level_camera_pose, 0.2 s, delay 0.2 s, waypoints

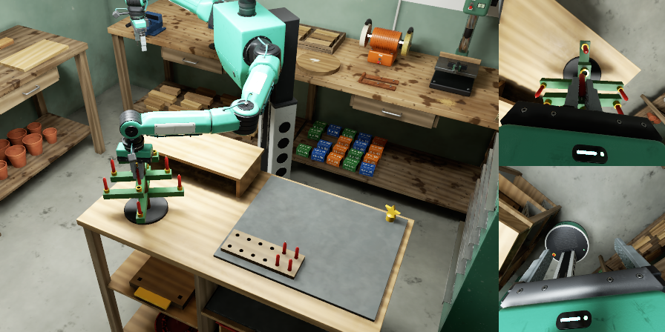R -477 952 2088, 0 100 0, -41 0 91, 110. L -354 1060 1270, -1 100 1, -100 -1 4, 11. Base. Camera 1319, 1 62 78, 100 -2 0
R381738772500600500459500591110 L412765568499600501400499504011 B500500500

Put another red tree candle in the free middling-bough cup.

L410766568500600500400500503000 B500500499
